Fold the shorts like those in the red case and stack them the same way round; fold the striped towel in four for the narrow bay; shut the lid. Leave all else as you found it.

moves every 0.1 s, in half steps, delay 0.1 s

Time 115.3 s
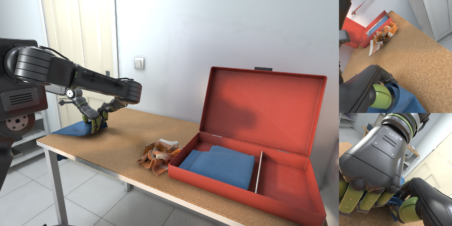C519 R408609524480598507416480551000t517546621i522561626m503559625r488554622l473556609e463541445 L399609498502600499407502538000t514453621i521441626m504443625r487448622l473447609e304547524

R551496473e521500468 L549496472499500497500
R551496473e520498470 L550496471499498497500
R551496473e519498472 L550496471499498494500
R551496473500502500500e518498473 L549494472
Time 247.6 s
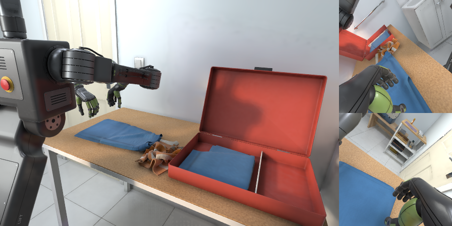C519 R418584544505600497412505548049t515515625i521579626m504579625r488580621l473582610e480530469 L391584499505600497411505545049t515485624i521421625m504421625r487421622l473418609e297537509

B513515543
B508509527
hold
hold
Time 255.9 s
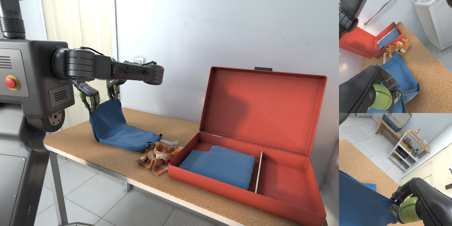C519 R421575545503600499408503538000t517546621i523558626m504554625r488550622l473552610e484526477 L402575493506600498407506535000t517454621i519440626m504446625r487449622l472447609e303535514

R528432487i497481492 L528432487e542460513
R527432489 L526430486501500503500t501480490e543456511
R524430489501500503500m501494497 L523430486502500504500
R524430489 L523430486502500504500
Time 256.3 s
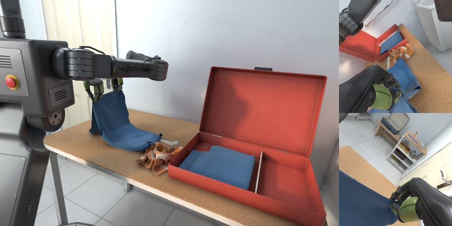C519 R428560543502600500408502538000t517548621i525557626m504552624r488549622l473551610e488520473 L408561491503600499406503535000t518454621i522441626m504447624r487449622l473447609e313525518

R520438491 L519438489m501506497
R512454493 L513452492501500503500
R505470496 L505470496
L499486497
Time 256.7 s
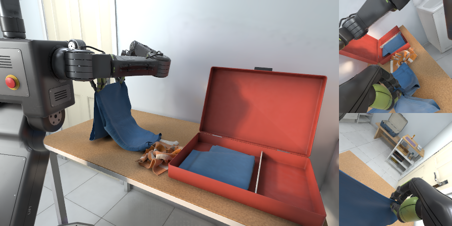C519 R432548541500600500408500538000t517548621i525557626m505553624r488549622l473551610e490515471 L413548489500600500406500535000t518454621i522441626m504447625r487449622l473447609e320516519

R498496499
hold
hold
hold
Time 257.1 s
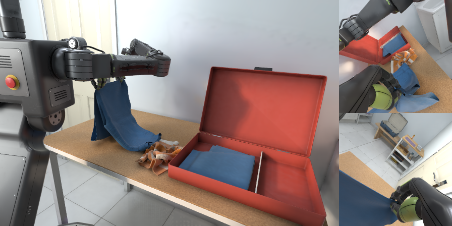C519 R433547541500600500408500538000t517548621i525557626m505553624r488549622l473551610e490515471 L413547489500600500406500535000t518454621i522441626m505447625r487449622l473447609e321515519

hold
R494498498
hold
hold
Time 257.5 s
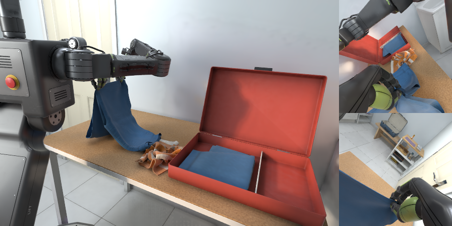C519 R433547541500600500408500538000t517548621i525557626m505553624r488549622l473551610e490515471 L413547489500600500406500535000t518454621i522441626m505447625r487449622l473447609e321515519

hold
hold
hold
hold
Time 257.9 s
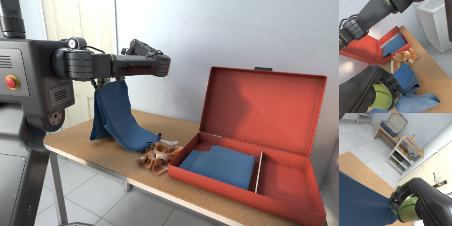C519 R432547541500600500408500538000t517548621i525557626m505553624r488549622l473551610e490515471 L413547489500600500406500535000t518454621i522441626m505447625r487449622l473447609e321516519

hold
hold
hold
hold
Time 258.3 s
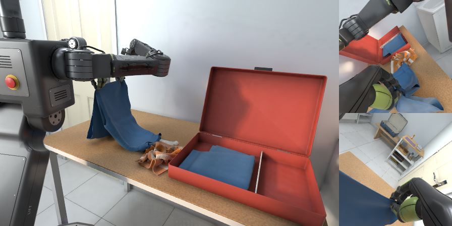C519 R432547541500600500408500538000t517548621i525557626m505553624r488549622l473551610e490515471 L413547489500600500406500535000t518454621i522441626m505447625r487449622l473447609e321516519

hold
hold
hold
hold
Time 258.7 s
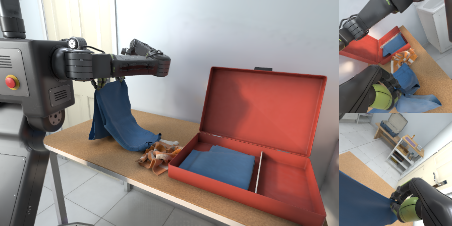C519 R432547541500600500408500538000t517548621i525557626m505553624r488549622l473551610e490515471 L413547489500600500406500535000t518454621i522441626m505447625r487449622l473447609e321516519

hold
hold
hold
hold
